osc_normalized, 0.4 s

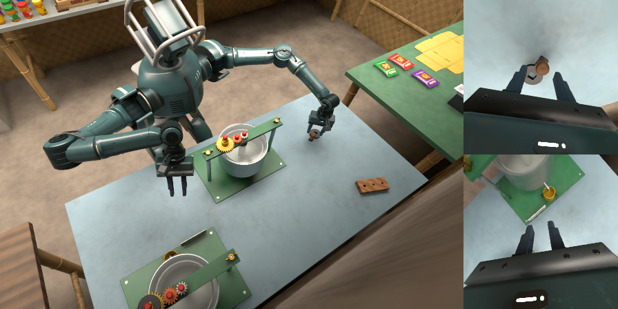R 426 -308 281, 36 -33 -87, -69 -73 -1, 29. L 560 430 61, -1 1 -100, -87 -49 0, 53. Base. Camera 775 -474 1061, -35 42 -84, 73 69 5

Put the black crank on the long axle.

[0.000, 0.000, 0.000, 0.000, 0.000, 0.000, 0.48, -0.026, 0.193, 0.117, -0.003, -0.003, -0.015, -0.34, 0.000, 0.000, 0.000]
